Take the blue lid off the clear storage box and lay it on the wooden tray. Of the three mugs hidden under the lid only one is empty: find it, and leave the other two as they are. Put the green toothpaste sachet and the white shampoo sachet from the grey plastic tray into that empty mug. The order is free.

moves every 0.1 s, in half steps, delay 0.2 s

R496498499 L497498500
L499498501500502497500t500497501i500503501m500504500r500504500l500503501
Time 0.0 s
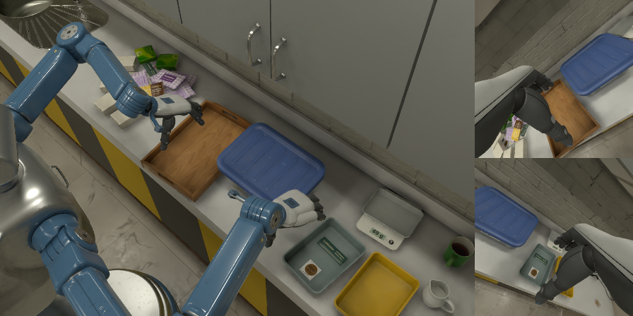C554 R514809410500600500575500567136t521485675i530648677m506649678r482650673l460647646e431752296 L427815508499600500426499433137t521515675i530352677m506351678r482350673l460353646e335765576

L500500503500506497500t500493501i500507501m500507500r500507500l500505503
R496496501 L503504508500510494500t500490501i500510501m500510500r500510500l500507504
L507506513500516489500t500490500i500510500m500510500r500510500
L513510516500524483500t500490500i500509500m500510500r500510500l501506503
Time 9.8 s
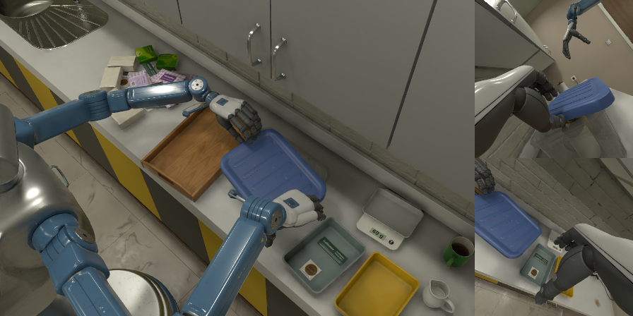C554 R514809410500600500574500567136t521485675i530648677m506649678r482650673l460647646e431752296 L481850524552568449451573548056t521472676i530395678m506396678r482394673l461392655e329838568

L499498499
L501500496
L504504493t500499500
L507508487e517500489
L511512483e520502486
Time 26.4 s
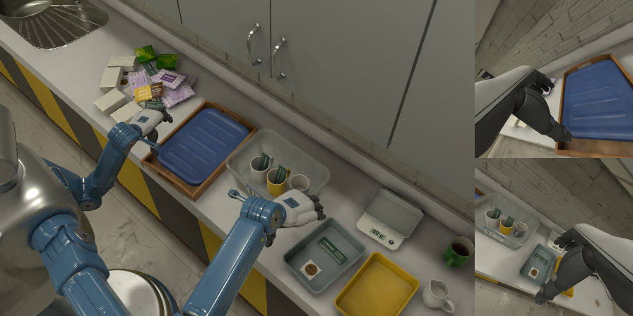C554 R514809410500600500574500567136t521485675i530648677m506649678r482650673l460647646e432753296 L397857540508597523470524408130t521509677i530358678m506357678r482357673l461358648e317895497

hold
hold
hold
hold
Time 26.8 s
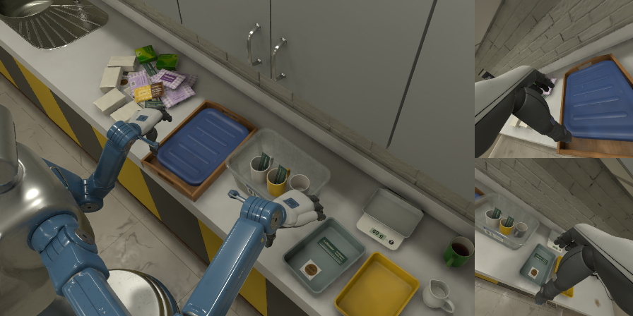C554 R514809411500600500574500567136t521485675i530648677m506649678r482650673l460647646e432753296 L397857540508597523470524408130t521509677i530358678m506357678r482357673l461358648e317895496

L499498499
hold
hold
L497500500
hold
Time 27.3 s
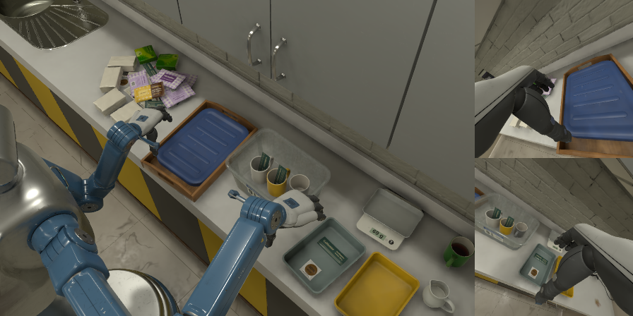C554 R514809410500600500574500567136t521485675i530648677m506649678r482650673l460647646e432753296 L397857540508597523470524408130t521509677i530358678m506357678r482357673l461358648e317895496

L497498500
Rm500498500
Ri497500500m500479499r500489502l500498501
Ri494500500m500443482r500447494l502472509
Ri493500499m502425449r502413457l508428497
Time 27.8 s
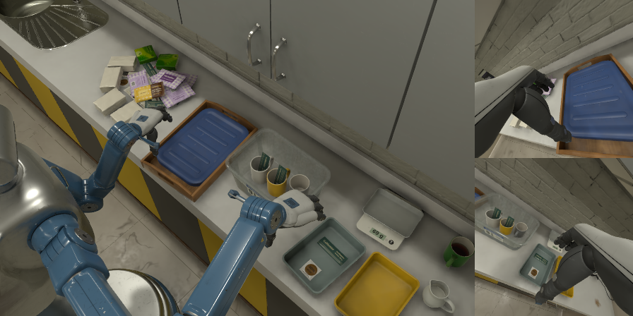C554 R514809410500600500574500567136t521485675i530649677m506647678r482649673l460647646e432753296 L397857540508597523470524408130t521509677i530358678m506357678r482357673l461358648e317895496

Ri495500499m503443434r504429429l510415458
Rm503475452r502470434l506447433
Rm501494480r501496467l502485452
Rm500499494l500501478
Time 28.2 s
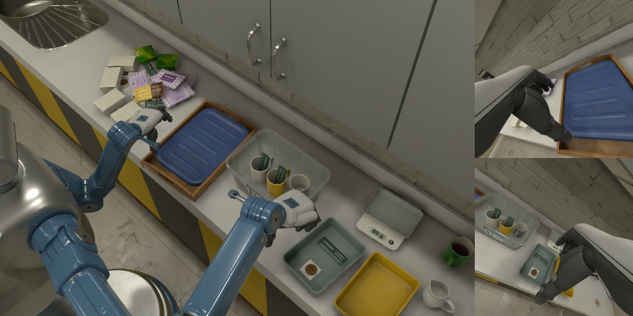C554 R514809410500600500575500567101t521484675i522648676m508564617r485557614l469558622e432753296 L397857540508597523470524408130t521509677i530358678m506357678r482357673l461358648e317895496

Rm500500498r500500497
R497500500t500502501i500490502l501501496
R500508500t500506501i500487502
R501514501499500499500t500509501i500486501
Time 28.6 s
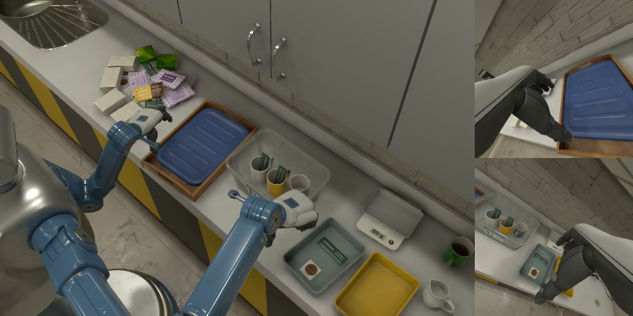C554 R514809410500600500574500567099t521484675i522647676m509562606r485557595l469555586e432753296 L397857540508597523470524408130t521509677i530358678m506357678r482357673l461358648e317895496

Rt500511501i500489500
R497500500t500511501i500490500
Ri500490500
Rt500504498i500490500
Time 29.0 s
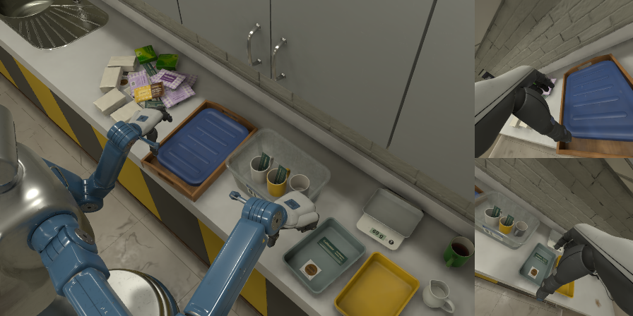C554 R515811411501600499574500567078t522497678i522629678m509562606r485557594l470556585e433753297 L398857540508597523470524408130t521509677i530358678m506357678r482357673l461358648e317895496

Rt500506499
Rt500508500i500494500
R496496501t500509500i500495500
R494494500t500510500
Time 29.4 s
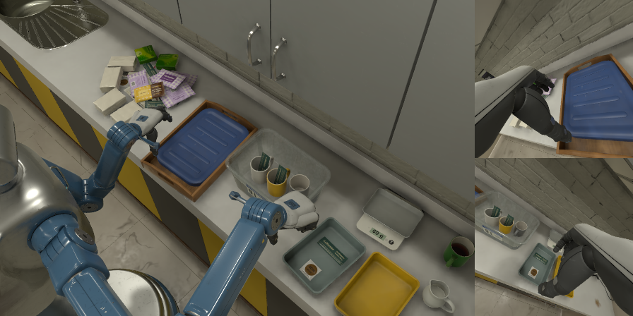C554 R515811411501600499574500567064t522505676i522618678m509562606r485557594l470556585e432753297 L397857540508597523470524408130t521509677i530358678m506357678r482357673l461358648e317895496

Rt500511500
R494496500t500502500i500496500m500500499r500500499l500500499
Rt499500500i500499500m500500499r501500500
Rt500502500m500499500
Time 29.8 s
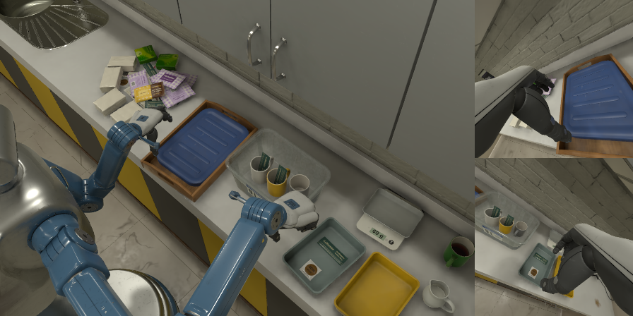C554 R514811411501600499574500567049t522517677i522613678m509562606r485557594l470556585e432753297 L397857540508597523470524408130t521509677i530358678m506357678r482357673l461358648e317895496

R497498500t500503500i500499500m500500501
R501504499t500507500i500494500m500500498r500500498l501500498
R508514497t500502500i500501500m500501500r499500500l501500500
R516526496500502497500l500500501e517532503
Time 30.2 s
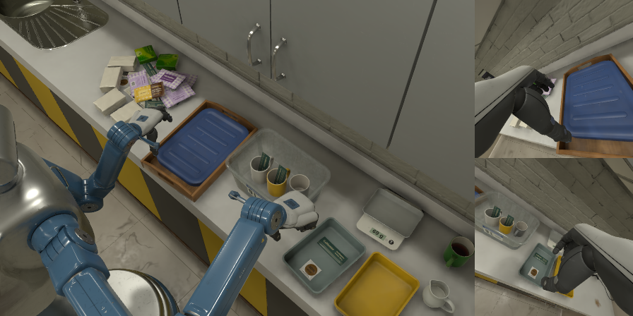C554 R515811411501600499574500567047t522518677i522611678m509562605r486557594l470556584e433754297 L397857540508597523470524408130t521509677i530358678m506357678r482357673l461358648e317895496

R524538493499504496500m500500501e523542506
R530552493e525554506
R534564494497502497500e528566506
R538572496496504496500e531574508
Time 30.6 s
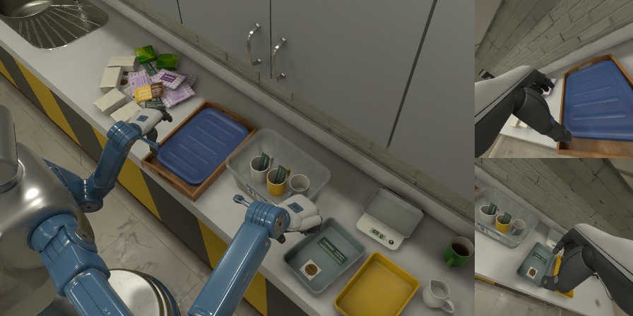C554 R519818410502600499576499566046t522520677i522613678m509562605r486557594l469556585e436760297 L397857540508597523470524408130t521509677i530358678m506357678r482357673l461358648e317895496

R538582499494504494500e531578511
R537590500494504494500e533580518
R533596504494502494500e531584520
R530598507494502494500e527590521
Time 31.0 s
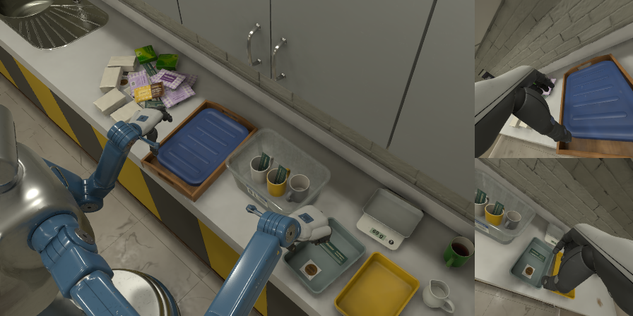C554 R528835409504600496577500564046t522520677i522613678m509562605r486557594l469556585e442775299 L397857540508597523470524408130t521509677i530358678m506357678r482357673l461358648e317895496

R525596511496500493500e523592523
R520596514493500493500e523586525
R516590516493500493500e520580528
R513582521494500492500
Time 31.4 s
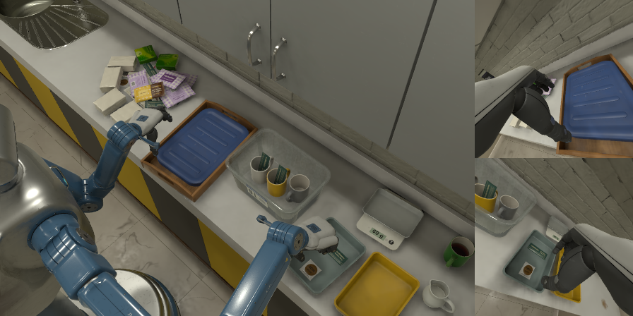C554 R535855410506600493577500563046t522520677i522613678m509562605r486557594l469556585e447792303 L397857540508597523470524408130t521509677i530358678m506357678r482357673l461358648e317895496

R506578520494500494500
R503558517
R499544516496498496500
R499530510
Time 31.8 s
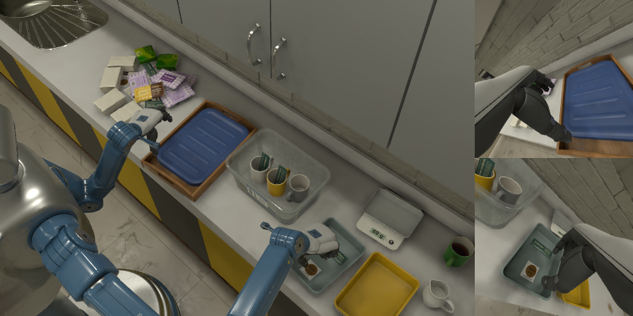C554 R538873414509599488578501563046t522520677i522613678m509562605r486557594l469556585e449805309 L397857540508597523470524408130t521509677i530358678m506357678r482357673l461358648e317895496

R497516506
hold
hold
hold
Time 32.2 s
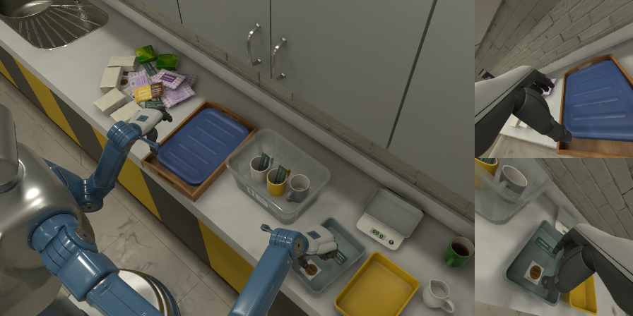C554 R539879415510599487577501564046t522520677i522613678m509562605r486557594l469556585e450808310 L397857540508597523470524408130t521509677i530358678m506357678r482357673l461358648e317895496

R497502500
R497510500
R496524499
R496534499
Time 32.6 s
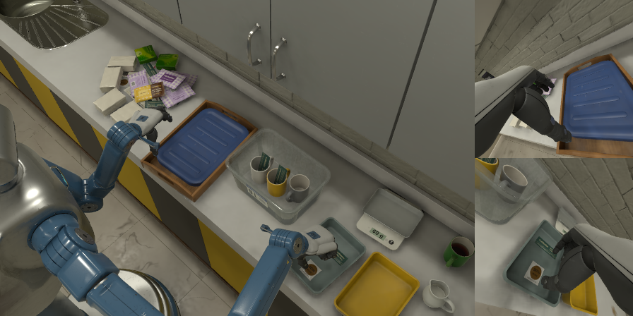C554 R539880416511599487577500564046t522520677i522613678m509562605r486557594l469556585e450809310 L397857540508597523470524408130t521509677i530358678m506357678r482357673l461358648e317895496

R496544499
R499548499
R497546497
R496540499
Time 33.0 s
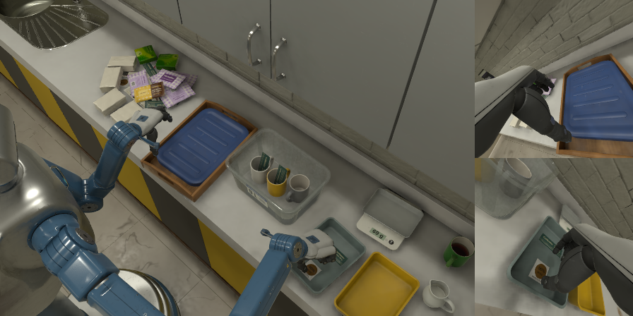C554 R539889415510599487577501564046t522520677i522613678m509562605r486557594l469556585e450813311 L397857540508597523470524408130t521509677i530358678m506357678r482357673l461358648e317895496

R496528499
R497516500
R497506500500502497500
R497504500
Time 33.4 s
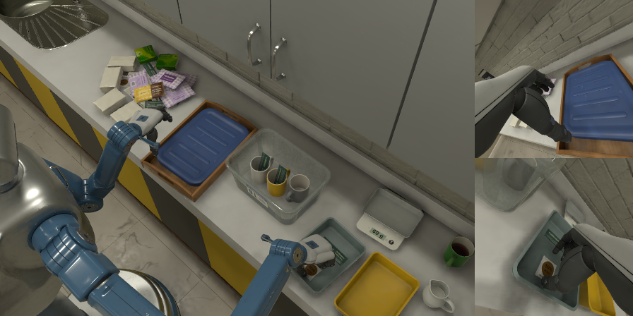C554 R539896415511599487577500564046t522520677i522612678m509562605r486557594l469556585e449816312 L397857540508597523470524408130t521509677i530358678m506357678r482357673l461358648e317895496

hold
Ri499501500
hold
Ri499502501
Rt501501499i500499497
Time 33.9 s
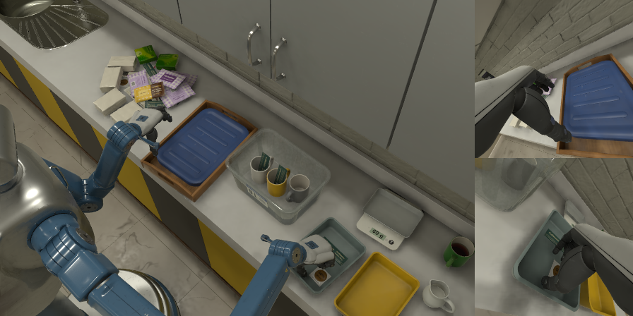C554 R539896415511598487577500563046t521520677i521612678m509562605r486557594l469556585e449816312 L397857540508597523470524408130t521509677i530358678m506357678r482357673l461358648e317895496

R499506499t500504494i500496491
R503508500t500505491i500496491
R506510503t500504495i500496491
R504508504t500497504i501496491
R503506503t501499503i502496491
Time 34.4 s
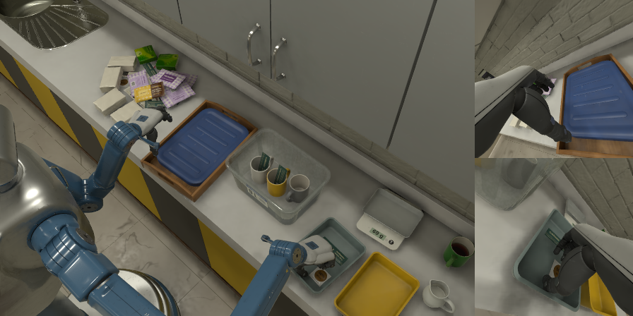C554 R540898415511598486578500563039t521524669i521607669m509562605r486557594l469556585e449818313 L397857540508597523470524408130t521509677i530358678m506357678r482357673l461358648e317895496

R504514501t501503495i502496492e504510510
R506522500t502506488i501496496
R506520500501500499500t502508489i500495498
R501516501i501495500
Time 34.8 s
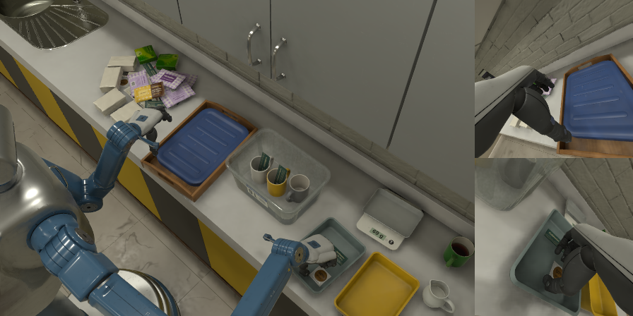C554 R541899416510598486578501563037t520523668i523601657m509562605r486557594l469556585e450819315 L397857540508597523470524408130t521509677i530358678m506357678r482357673l461358648e317895496

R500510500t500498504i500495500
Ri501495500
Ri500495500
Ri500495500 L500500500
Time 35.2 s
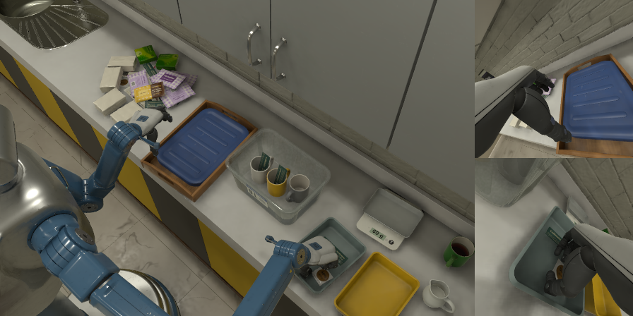C554 R542900416510598486578501563030t521528661i524595657m509562605r486557594l469556585e450820315 L397857540508597523470524408130t521509677i530358678m506357678r482357673l461358648e317895496

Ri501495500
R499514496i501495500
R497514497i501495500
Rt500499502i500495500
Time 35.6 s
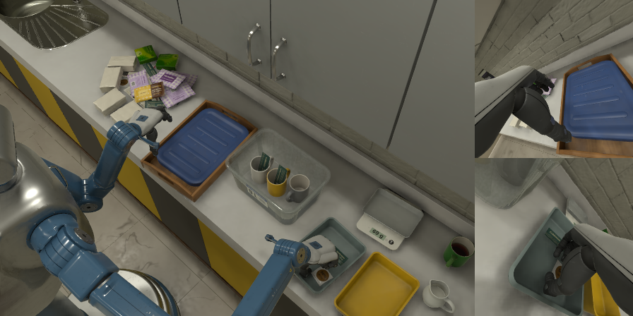C554 R542900416510599486578501563027t521527663i525589657m509562605r486557594l469556585e451820315 L397857540508597523470524408130t521509677i530358678m506357678r482357673l461358648e317895496

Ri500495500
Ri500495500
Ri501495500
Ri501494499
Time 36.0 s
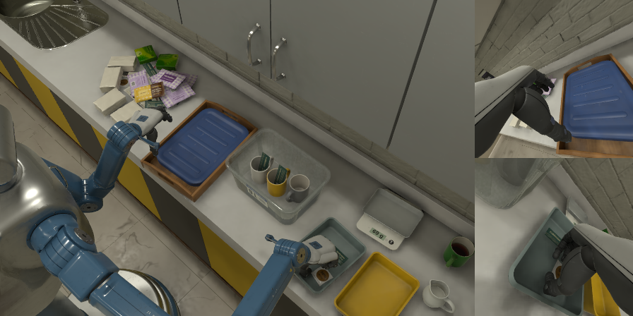C554 R542900416510599486578501563024t521528663i525583657m509562605r486557594l469556585e451820315 L397857540508597523470524408130t521509677i530358678m506357678r482357673l461358648e317895496

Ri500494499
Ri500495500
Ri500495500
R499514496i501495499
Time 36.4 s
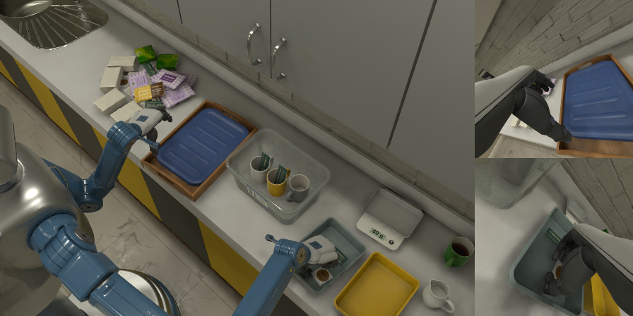C554 R542900416510599486578501563020t521528663i526577657m509562605r486557594l469556585e451820315 L397857540508597523470524408130t521509677i530358678m506357678r482357673l461358648e317895496

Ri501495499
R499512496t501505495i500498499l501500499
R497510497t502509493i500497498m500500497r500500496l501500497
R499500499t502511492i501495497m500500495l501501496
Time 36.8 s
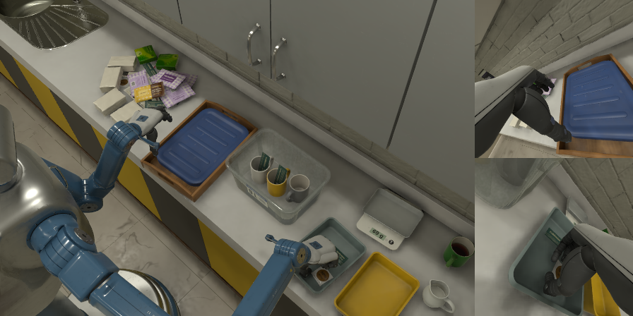C554 R542900416510599486578501563018t521528663i527572656m509562605r486557594l469556585e450820315 L397857540508597523470524408130t521509677i530358678m506357678r482357673l461358648e317895496

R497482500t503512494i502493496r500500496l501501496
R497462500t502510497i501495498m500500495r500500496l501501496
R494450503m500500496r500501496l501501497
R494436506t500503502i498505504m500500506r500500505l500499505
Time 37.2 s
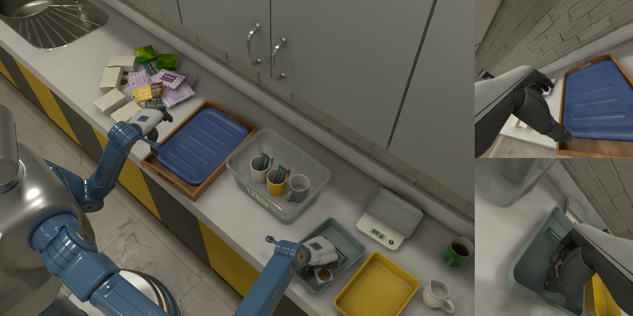C554 R542900416511598486578501563001t524541653i529566653m509562600r486557589l470557580e450818314 L398857540508597523470524408130t521509677i530358678m506357678r482357673l461358648e317895496

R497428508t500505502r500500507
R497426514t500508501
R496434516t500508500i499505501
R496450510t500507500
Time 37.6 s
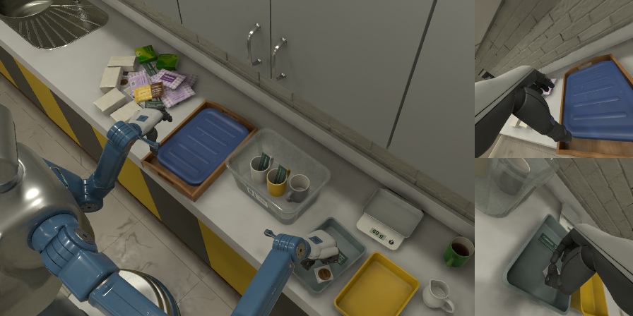C554 R542886417511598487578500563000t525548655i527570656m509561604r486557593l470556584e451814314 L397857540508597523470524408130t521509677i530358678m506357678r482357673l461358648e317895496

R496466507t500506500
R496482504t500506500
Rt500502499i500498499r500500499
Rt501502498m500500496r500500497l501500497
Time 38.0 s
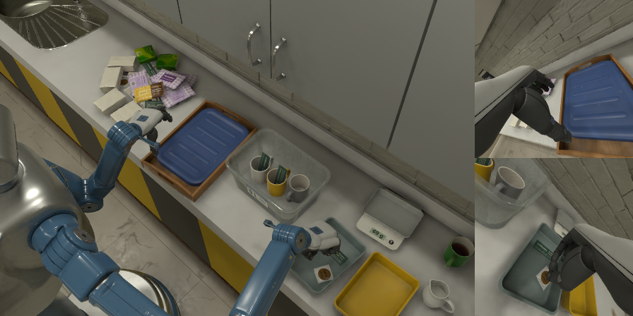C554 R542877419511598487578500563000t524556655i526574657m509562605r486557594l470556584e452813314 L397857540508597523470524408130t521509677i530358678m506357678r482357673l461358648e317895496

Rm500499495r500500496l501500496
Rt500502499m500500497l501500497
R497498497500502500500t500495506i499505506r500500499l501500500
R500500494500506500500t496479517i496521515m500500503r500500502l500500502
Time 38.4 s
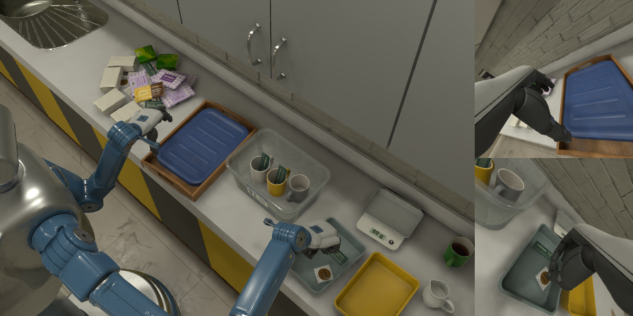C554 R542877419511598487578500563000t524556655i527574657m509562601r486557590l470556581e452813314 L398857540508597523470524408130t521509677i530358678m506357678r482357673l461358648e317895496

R504502490500514500500t498470519i495535519r500500503
R507504484500522500500t500472513i497527512m499500503r500500503l500500503
R510508479499528499500t500484505i499515504m499500502
R511510475499532499500i500506501
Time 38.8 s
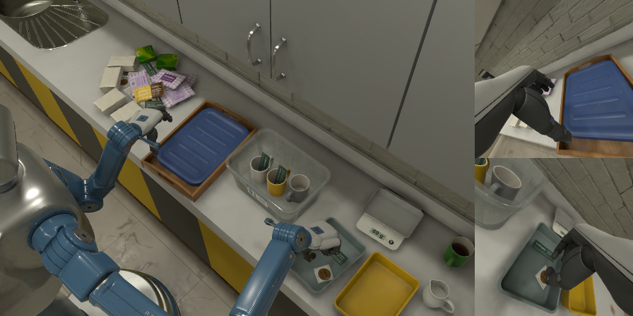C554 R543878418509599486582500557030t522531674i522603676m509562604r486557592l470556583e452814315 L397857540508597523470524408130t521509677i530358678m506357678r482357673l461358648e317895496

R513510473499534499500m500500501
R513508473499534499500
R510508476499530499500
R508506480499524499500
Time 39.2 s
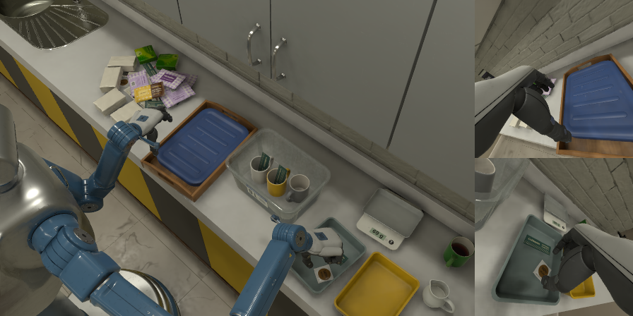C554 R546881412506599484593500537045t522520676i522612678m508562605r486557594l470556585e452817316 L397857540508597523470524408130t521509677i530358678m506357678r482357673l461358648e317895496

R506504486497518500500
R503500492497510500500
R497498497500504500500
hold
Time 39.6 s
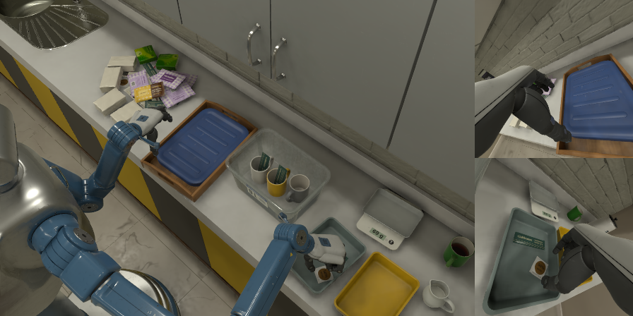C554 R548882408503599483598500521046t522520676i522613678m508562606r486557594l470556585e453819318 L397857540508597523470524408130t521509677i530358678m506357678r482357673l461358648e317895496

R497496500
R497496500499500499500
hold
hold
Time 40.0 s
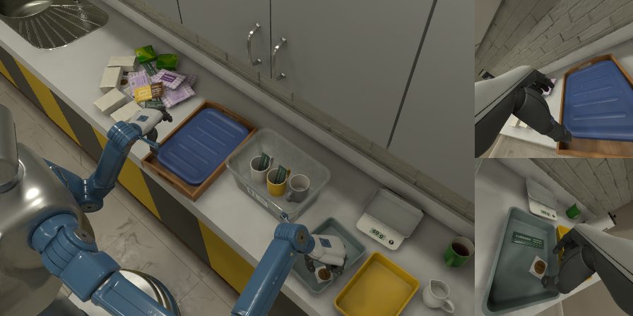C554 R548882408503599483598500520046t522520676i522613678m508562606r486557594l470556585e453819318 L397857540508597523470524408130t521509677i530358678m506357678r482357673l461358648e317895496

R497504500
R497512500
R497528500
R497538500
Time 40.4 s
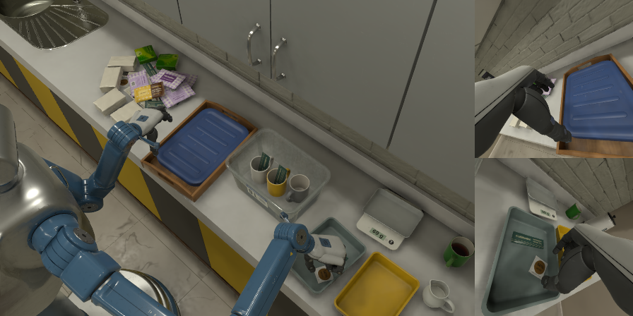C554 R548884408503598483598500520046t522520676i522613678m508562606r486557594l470556585e453820318 L397857540508597523470524408130t521509677i530358678m506357678r482357673l461358648e317895496

R497546500
R499544499
R497534500
R496522501
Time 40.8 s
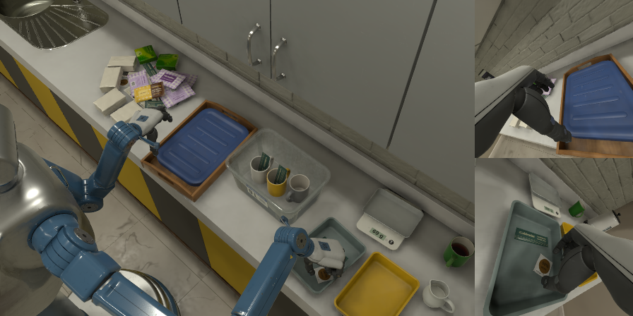C554 R548892408503598483598500520046t522520676i522613678m508562606r486557594l470556585e452824319 L398857540508597523470524408130t521509677i530358678m506357678r482357673l461358648e317895496

R496512499
R496506499
hold
Ri500501501
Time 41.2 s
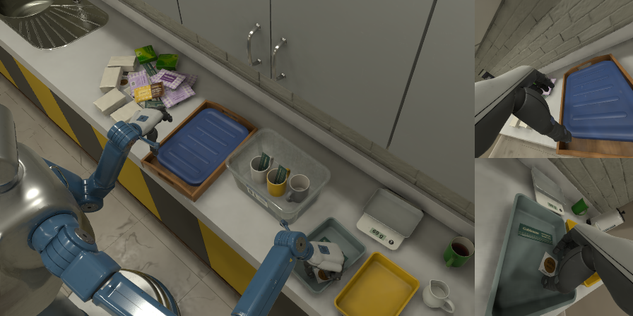C554 R548896409504598483598499520045t522520676i521613678m508562606r486557594l470556585e452825320 L397857540508597523470524408130t521509677i530358678m506357678r482357673l461358648e317895496

hold
hold
R497508497i500499497
R499510496t500504494i500496491
R497512494t500505491i500496491
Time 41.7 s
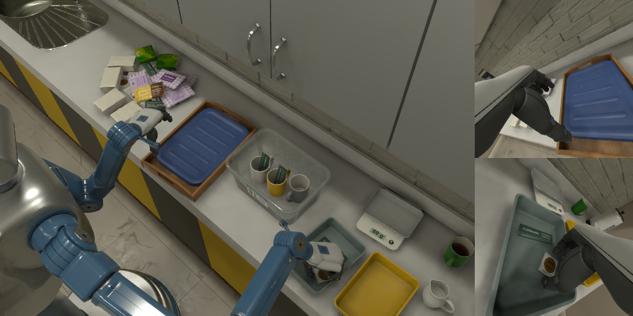C554 R548896409504599483598499520045t521520676i521612678m508562606r486557594l470556585e452825320 L397857540508597523470524408130t521509677i530358678m506357678r482357673l461358648e317895496

R497514494t500504495i500497491
R499510496t501498505i501496491
R499510496t501499503i502496491
R496518496t501503494i502496492
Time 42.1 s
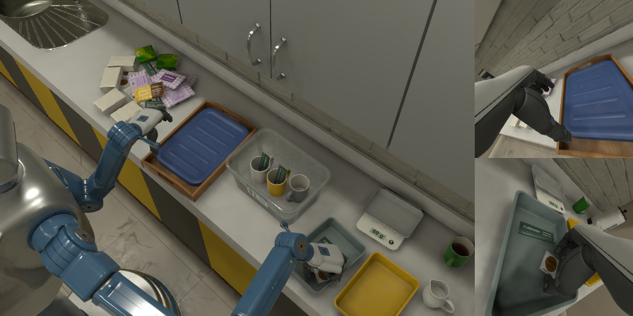C554 R548898408503599483598500520039t521524669i521606666m508562606r486557594l470556585e452826320 L398857540508597523470524408130t521509677i530358678m506357678r482357673l461358648e317895496

R494526494t501504488i501496496
R497524494t502505489i501495498
R499516496t502505491
R497512497t502504494i501495500
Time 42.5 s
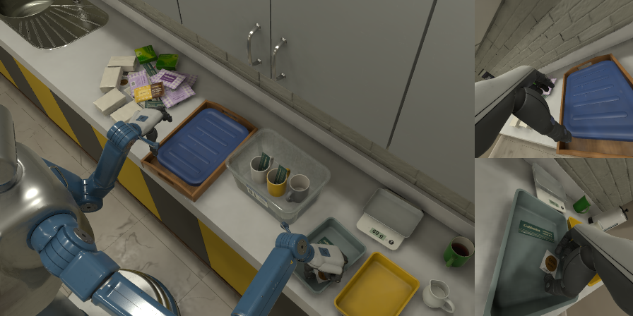C554 R548900407502599483598501520032t521528662i524600657m508562606r486557594l470556585e451826320 L397857540508597523470524408130t521509677i530358678m506357678r482357673l461358648e317895496

Rt501504496i500495500
Rt501504499i500495500
Ri500495500
Rt501503500i501495500
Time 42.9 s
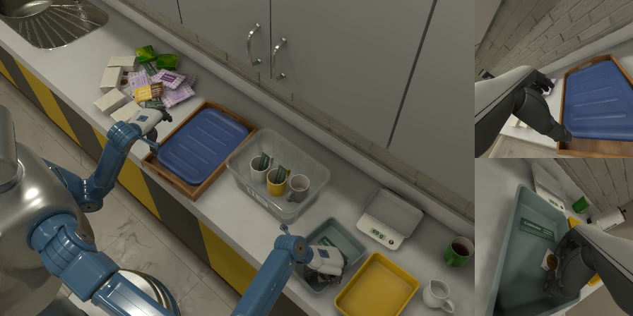C554 R548901407505598482598498520024t523533655i524594657m508561605r486557593l470556585e451827320 L397857540508597523470524408130t521509677i530358678m506357678r482357673l461358648e317895496

Rt501506500i501495500
Ri501494500
Rt500505500i500494500
Rt500504500i500494500
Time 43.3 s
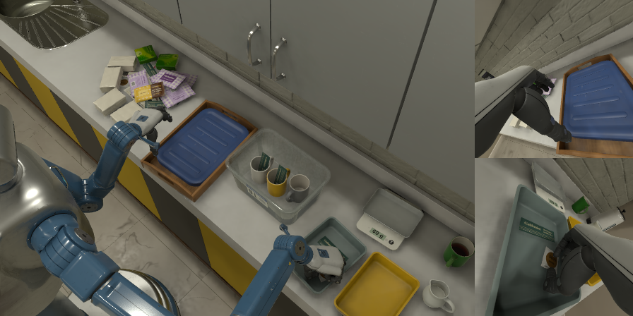C554 R548901407505598482598498520016t524538655i525589657m508561605r486557593l470556585e451827320 L397857540508597523470524408130t521509677i530358678m506357678r482357673l461358648e317895496

Rt500504499i500494499
Rt500504499i501494499
Rt500505499i501494499
Rt500505500i501495500
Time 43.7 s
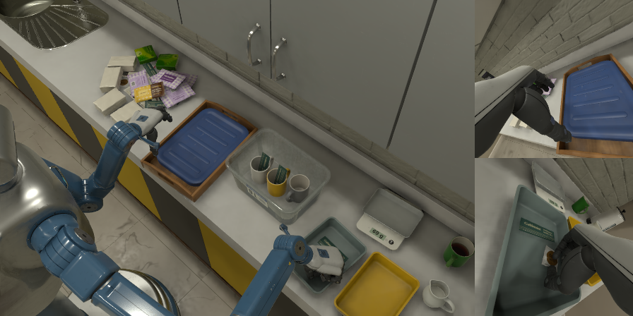C554 R548901407506598482598498520008t524543655i525582657m509561605r486557593l470556585e451827320 L397857540508597523470524408130t521509677i530358678m506357678r482357673l461358648e317895496

Rt500505500i500495500
Rt500505500i500495500
Rt500505500i500495499
R496508499t500505500i501494499
